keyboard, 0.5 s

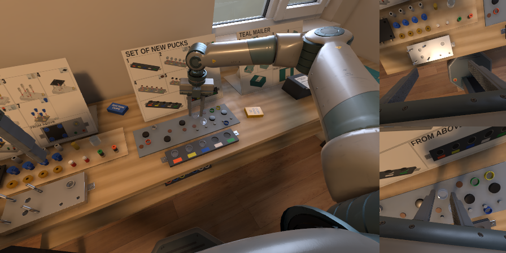R 28 516 523, 0 100 0, 100 0 -5, 38. L -380 297 154, 0 100 0, 96 0 30, 128. Camera 1312, 0 76 65, 100 0 0

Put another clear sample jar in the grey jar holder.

R> f6 w1
